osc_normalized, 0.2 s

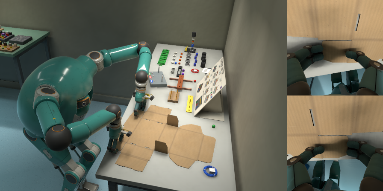R 413 -148 3, 1 13 -99, 0 -99 -13, 51, tips 0 -34 130, 12 35 130, -12 34 130. L 415 156 4, 0 -13 -99, 0 -99 13, 51, tips 0 33 129, 12 -35 131, -12 -35 130. Base. Camera 844 -1061 943, -27 80 -53, 94 34 3

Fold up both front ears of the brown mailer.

[0.002, 0.009, 0.027, 0.000, -0.005, -0.002, 0.40, 0.000, 0.000, 0.000, 0.000, 0.000, 0.000, 0.000, -0.002, 0.008, 0.001, -0.008, 0.027, 0.000, 0.000, 0.000, 0.41, 0.000, 0.000, 0.000, 0.000, 0.000, 0.000, 0.000, 0.006, -0.005, 0.000, 0.000, 0.000]
